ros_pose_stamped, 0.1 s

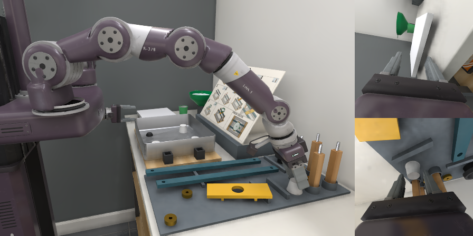R 671 -350 50, 40 -10 -91, 25 97 0, 49. L 287 484 45, 99 9 -8, -8 -1 -100, 62. Base. Camera 192 -804 406, 26 92 -30, 96 -27 -1
right_pose: {position: {x: 0.6712, y: -0.3499, z: 0.0501}, orientation: {x: 0.125, y: 0.969, z: -0.025, w: 0.211}}
right_gripper: {position: 0.0486}
left_pose: {position: {x: 0.2868, y: 0.4838, z: 0.0450}, orientation: {x: -0.544, y: 0.496, z: -0.458, w: 0.498}}
left_gripper: {position: 0.0620}
base: {forward: 0.0000, left: 0.0000, turn_left: 0.000}

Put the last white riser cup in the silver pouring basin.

right_pose: {position: {x: 0.6742, y: -0.3509, z: 0.0421}, orientation: {x: 0.125, y: 0.969, z: -0.026, w: 0.214}}
left_pose: {position: {x: 0.2866, y: 0.4840, z: 0.0449}, orientation: {x: -0.544, y: 0.495, z: -0.459, w: 0.498}}
base: {forward: 0.0000, left: -0.0001, turn_left: 0.000}
